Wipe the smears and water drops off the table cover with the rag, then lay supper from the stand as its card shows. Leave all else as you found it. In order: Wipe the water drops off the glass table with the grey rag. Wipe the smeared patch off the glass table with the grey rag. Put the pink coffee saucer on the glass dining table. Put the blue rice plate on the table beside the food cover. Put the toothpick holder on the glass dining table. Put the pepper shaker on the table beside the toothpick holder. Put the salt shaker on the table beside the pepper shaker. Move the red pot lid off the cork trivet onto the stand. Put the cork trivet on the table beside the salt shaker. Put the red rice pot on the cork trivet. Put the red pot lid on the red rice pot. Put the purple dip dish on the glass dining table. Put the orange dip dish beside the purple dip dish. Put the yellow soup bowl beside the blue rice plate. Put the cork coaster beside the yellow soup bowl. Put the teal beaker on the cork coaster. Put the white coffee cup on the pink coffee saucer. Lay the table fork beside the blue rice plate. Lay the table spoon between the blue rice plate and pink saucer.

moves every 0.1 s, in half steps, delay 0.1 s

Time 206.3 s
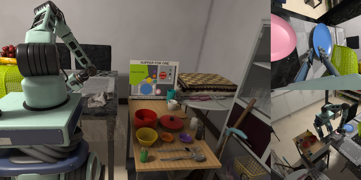C524 R384615466424561478441421484020e399499452

R525460508
R519462505
R510476503
hold
R500500500
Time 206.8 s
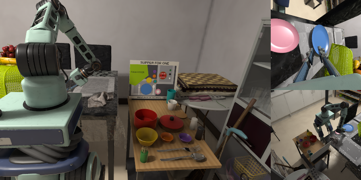C524 R390607467424561478441421483020e403493450

hold
hold
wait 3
R526490488501498496500e498492496
R556482477502496491500e505482491
R581482466503496487500e513476490
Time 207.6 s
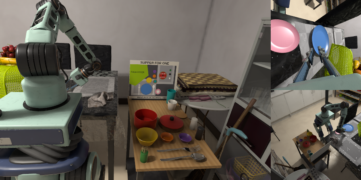C524 R392606467425562478440422483020e402493450

R593486461503494484530
R600486459501492483500
R601486457501492483500
R604486457501494483500e522486495
R603486456501492483500e521490497
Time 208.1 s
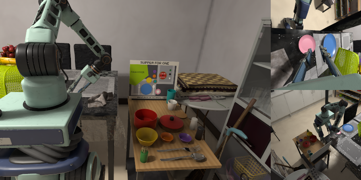C524 R417602456435573477431431478040e408486448

R601488454501492483500e523490498
R601488452501492483500e525488498
R596490448501492483500e525490498
R595490444501492483500e525490498
R593492437501494483500e528492498
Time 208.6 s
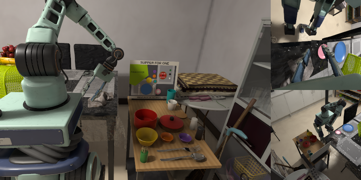C524 R444598443449582475423443472050e415483447

R588494433503494484500e531494497
R586496429503492484500
R585496427501492483500
R582498425503492481500
R580500421505492478500
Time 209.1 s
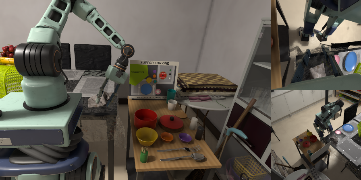C524 R469597425463589475417456466050e425481446

R577500418505492478500
R572500417504492480500
R571502416504492480500e546488486
R571502413504492480500e552488481
R569504412504492480500e560484472
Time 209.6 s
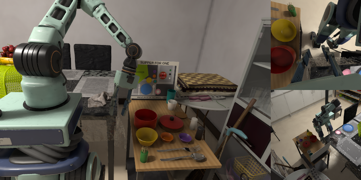C524 R489597403481596478413473458050e437476442

R565504411505492481500e565480463
R563504409505494481500e570478454
R563504409504494483500
R559506414503494484500
R553504422503494484500
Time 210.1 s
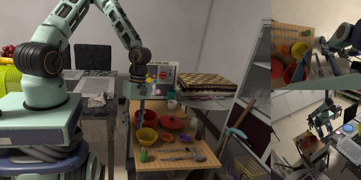C524 R507598378498598483413490452050e456471431

R540502440502494486500
R528502458501496490500
R515502479
hold
hold
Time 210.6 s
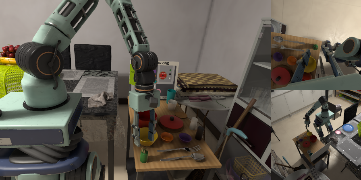C524 R516599363508598485414499448050e467467418

hold
hold
hold
hold
R502520501501500498500
R505542504
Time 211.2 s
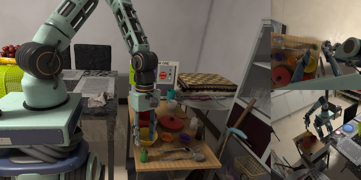C524 R516599363509598484414499448050e467467418

R503548503
R503542503
R502536501
R500534500
R499534502
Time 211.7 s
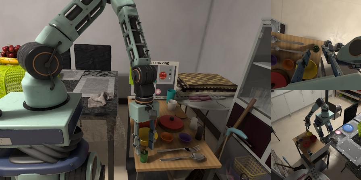C524 R517611364509598485414500448050e476472416

R500530500
R500518500
hold
R499500502
R499500502502500501466
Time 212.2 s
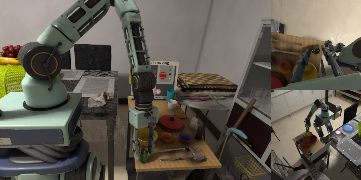C524 R517616364509598485414500448050e481474413

hold
R500500500500500500500
hold
hold
hold
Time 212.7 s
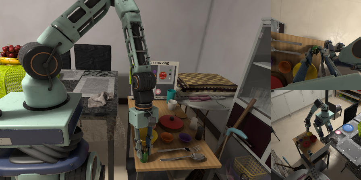C524 R517616364509599485414500448028e481474413

R500496500
R500476500e480492514
R500454500
R500448500
R501454498
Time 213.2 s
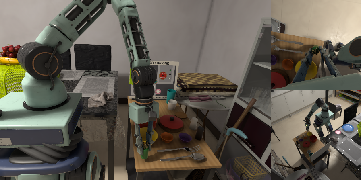C524 R517609364509599486414500448028e477472415

R501476498
R500492500
hold
hold
R498474506
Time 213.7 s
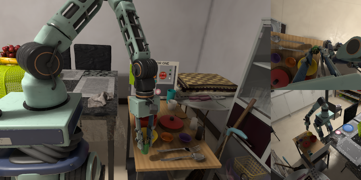C524 R517605364509599485414500448028e472469417

R495450519500496500500
R480456554500486500500
R468480585500478500500
R462494598499474502500
R459496601499472502500e417490530
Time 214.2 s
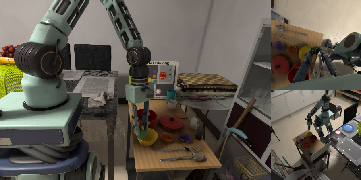C524 R512597378511598486421500439028e457464420

R461496603500472500500e420492524
R460496600502474501500e423494516
R463496600502474501500e430496512
R462496601502472501500e431498510
R461496603502472501500e434502510
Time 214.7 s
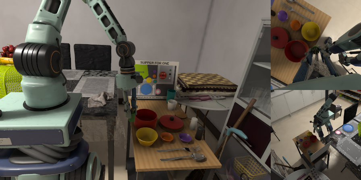C524 R501595405514598489439499421028e435462427

R461498603502474501500e438504508
R462498601502474501500e444506508
R463498602503472500500e448508506
R461500603502472501500e452512507
R462502601502474501500
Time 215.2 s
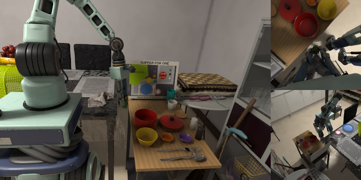C524 R492595431516598492459499409028e418464430

R462502601502474501500
R462502601503474500500
R461504603502472501500
R461506603500472500500
R462506601500474500500
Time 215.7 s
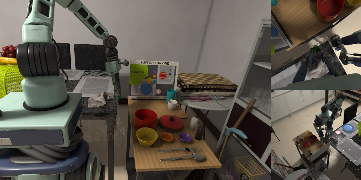C524 R480596461517598497486499401028e408469434

R462506601503474500500e479528522
R462508601503472500500
R461510603502472501500
R462510601502474501500
R462510601502474501500
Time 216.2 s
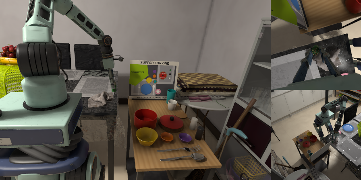C524 R469598489517598501511499401028e402478440

R463510600502474501500
R462512601503474500500e500542528
R461512603503472500500e501548530
R462514601502472501500e507552532
R463512602502474501500
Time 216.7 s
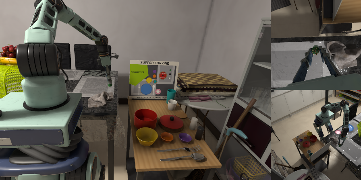C524 R458601517517598505535499406028e402490448

R462514604503474503500
R461514603504472501500
R463514600503474500500
R468518588503478500500
R475526570502482501500
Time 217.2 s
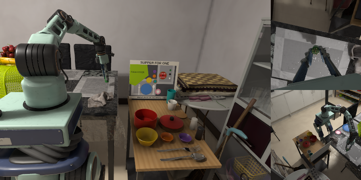C524 R448604544515599508557498418028e408507458

R486532541503488503500
R497536513
R502530501
R500524500500500500518
R500514500
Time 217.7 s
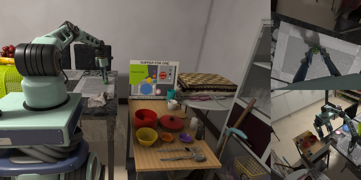C524 R445612551513599510562500422028e414520462

hold
hold
hold
hold
R500470500
R501440498
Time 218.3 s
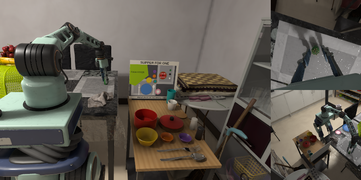C524 R445614551513599510562500422046e415521462

R509424486
R517430470e480434480
R533452442e475422474
R547478417499500502506e480418468
R554492405497500503500e491424467
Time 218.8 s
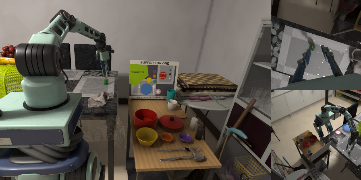C524 R449598544513599511563500422046e410505457

R554492402
R557492401496500502500
R553492403
R554494405496500502500
R554492405
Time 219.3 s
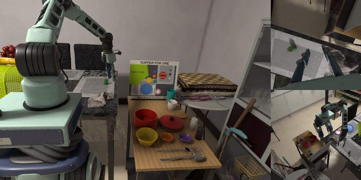C524 R464595518511599510563501422052e412485448

R557492404496500502500
R556492406e528464474
R559494406496500502500
R562496408496500502500
R566496409
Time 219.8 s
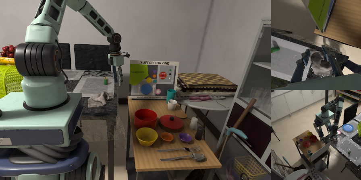C524 R479594492509599508563501422052e420473439

R567496415496500502500
R568498416
R572498417497500503500
R574500418
R575500420496500502500e550500490
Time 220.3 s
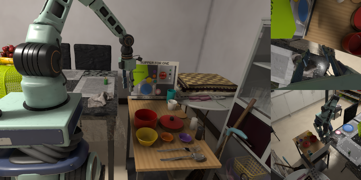C524 R498593469507600506563500423052e434466432

R577502424496500502500e551506496
R579502425
R582504428499500502500
R583504429499500502500
R584504432497500503500
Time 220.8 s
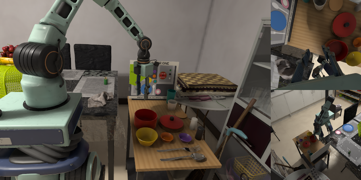C524 R519593448505600505563500423052e450467429

R585506433
R588506436497500500500
R588506436
R588508439499500502500e567540489
R591508438
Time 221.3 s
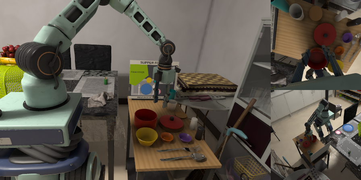C524 R543595429503600503564500423052e469474425

R594508441497500500500
R591508441
R591510441499500502500
R591510441
R587508443
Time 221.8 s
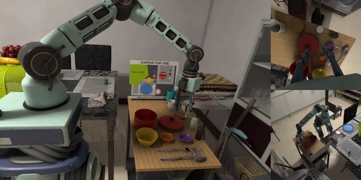C524 R568597413500600501564500423052e489488418

R577506449498500499500
R559504464
R541504477
R520502488
hold
